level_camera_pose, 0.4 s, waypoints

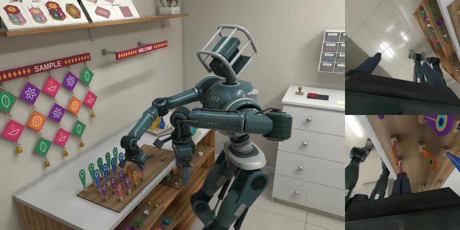R -185 785 1232, 20 91 37, -88 0 48, 1. L 16 551 832, 0 100 0, -19 0 98, 110. Base. Camera 1632, -1 37 93, 100 3 0
R454696558520591537412500548001 L504638458500600500481500598110 B500500500

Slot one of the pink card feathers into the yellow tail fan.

R454685566516594531413498550000
